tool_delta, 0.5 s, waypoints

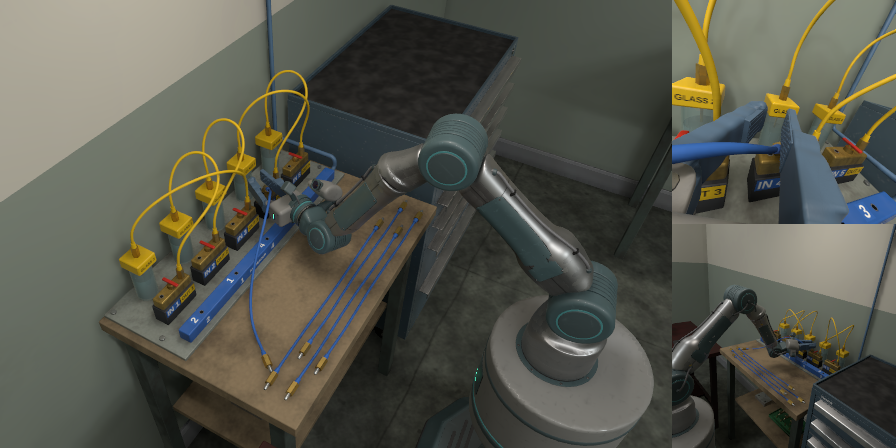R -151 924 1098, -66 -1 75, 75 0 66, 23. Base. Camera 1051, 2 70 71, 100 -3 0

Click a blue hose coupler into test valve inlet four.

R508501500500500500500 B500500500
